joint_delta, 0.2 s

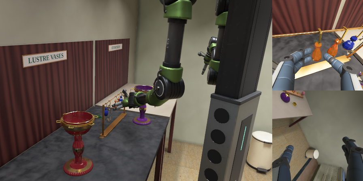R joints 57 -6 132 11 -104 17, 347 -598 1173, 46 -74 -50, 0 -56 83, 126, tips 0 -75 146, 12 74 147, -12 74 147. L joints -18 -6 76 77 -15 27, 575 85 908, 85 14 -50, 16 -99 0, 30, tips 0 24 146, 12 -23 147, -12 -23 147. Torso joints 806. Base. Camera -440 933 1395, 68 -68 -27, -69 -72 6

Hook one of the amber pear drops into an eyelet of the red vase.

R501500500500500500500i500500500m500500500 L506510486517495480495t500495500i500504500m500504500 B500500500
